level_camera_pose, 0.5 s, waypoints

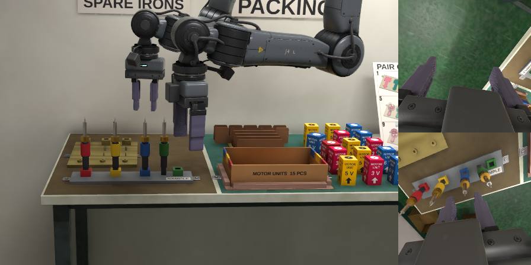R -130 327 1416, -1 100 0, 100 1 -6, 34. L -14 322 1114, 0 100 0, -33 0 94, 94. Base. Camera 528, 1 27 96, 100 -3 0
R467582604499600500600501494034 L497581528500600500467500594094 B500500500

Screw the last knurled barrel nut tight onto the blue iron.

R468579604500600500600500494034 L496580528
